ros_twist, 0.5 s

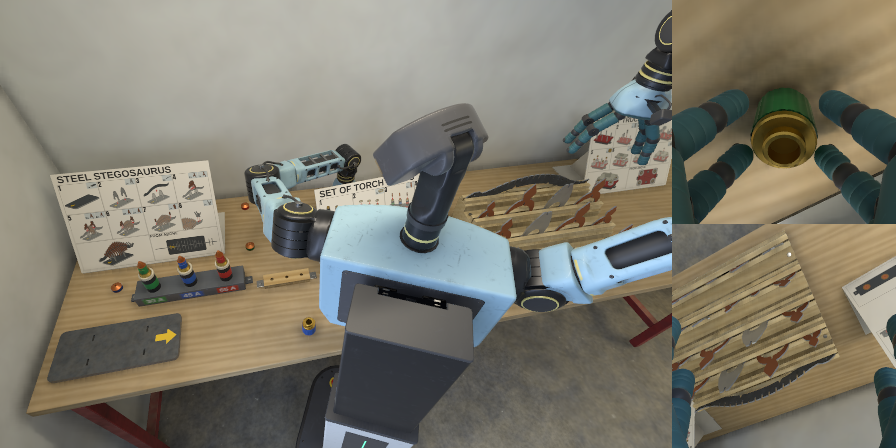R 328 -342 532, 0 0 -100, 0 100 0, 112, tips 19 -66 131, 19 66 131, -19 66 131, -19 -66 131. L 520 212 31, 0 0 -100, -9 -100 0, 38, tips 19 27 131, 19 -28 131, -19 -27 131, -19 27 131. Base. Camera -376 74 922, 67 12 -74, 23 -97 5

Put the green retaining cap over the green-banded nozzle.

right_twist: {linear: {x: 0.000, y: 0.000, z: 0.000}, angular: {x: 0.00, y: 0.00, z: 0.00}}
right_gripper: {position: 0.112}
right_thumb: {thumb_x: 0.000, thumb_y: 0.000, thumb_z: 0.000}
right_index: {index_x: 0.000, index_y: 0.000, index_z: 0.000}
right_middle: {middle_x: 0.000, middle_y: 0.000, middle_z: 0.000}
right_ring: {ring_x: 0.000, ring_y: 0.000, ring_z: 0.000}
left_twist: {linear: {x: 0.000, y: 0.000, z: 0.000}, angular: {x: 0.00, y: 0.00, z: 0.00}}
left_gripper: {position: 0.016}
left_thumb: {thumb_x: 0.000, thumb_y: -0.021, thumb_z: 0.000}
left_index: {index_x: 0.000, index_y: 0.022, index_z: 0.000}
left_middle: {middle_x: 0.000, middle_y: 0.028, middle_z: 0.000}
left_ring: {ring_x: 0.000, ring_y: -0.028, ring_z: 0.000}
cmd_vel: {linear: {x: 0.000, y: 0.000}, angular: {z: 0.000}}
